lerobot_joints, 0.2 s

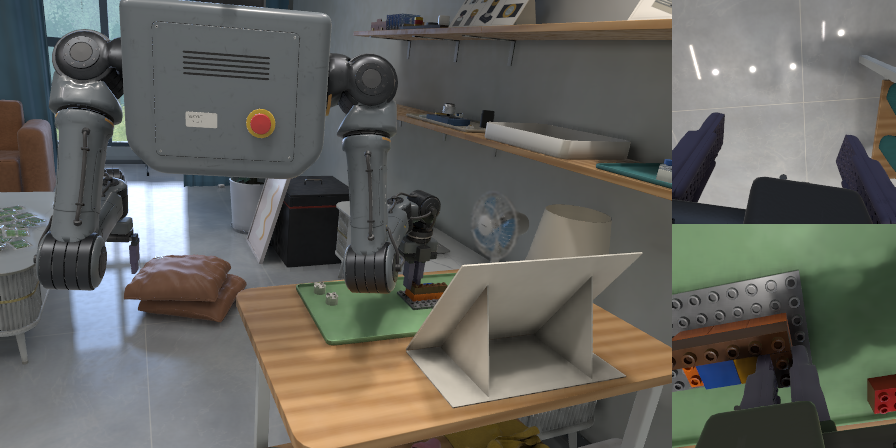R joints -21 2 25 119 45 -105 100, 239 -446 48, 1 0 -100, -23 97 0, 15. L joints -30 0 6 132 16 -102 -21, 249 302 66, 0 0 -100, 0 -100 0, 94. Torso joints 456. Base. Camera -943 -84 591, 94 -12 -31, -10 -99 8
{"right_j1.pos": -21.0, "right_j2.pos": 2.1, "right_j3.pos": 24.8, "right_j4.pos": 119.5, "right_j5.pos": 45.3, "right_j6.pos": -105.2, "right_j7.pos": 99.9, "right_grip.pos": 16, "left_j1.pos": -30.4, "left_j2.pos": 0.3, "left_j3.pos": 6.1, "left_j4.pos": 131.9, "left_j5.pos": 16.2, "left_j6.pos": -102.1, "left_j7.pos": -21.0, "left_grip.pos": 100, "t1.pos": 456.5, "forward.pos": 0.0, "left.pos": 0.0, "turn_left.pos": 0.0}

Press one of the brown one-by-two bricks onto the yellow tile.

{"right_j1.pos": -21.0, "right_j2.pos": 2.1, "right_j3.pos": 24.8, "right_j4.pos": 119.5, "right_j5.pos": 45.3, "right_j6.pos": -105.2, "right_j7.pos": 100.0, "right_grip.pos": 29, "left_j1.pos": -30.4, "left_j2.pos": 0.3, "left_j3.pos": 6.1, "left_j4.pos": 131.9, "left_j5.pos": 16.2, "left_j6.pos": -102.1, "left_j7.pos": -21.0, "left_grip.pos": 100, "t1.pos": 456.5, "forward.pos": 0.0, "left.pos": 0.0, "turn_left.pos": 0.0}
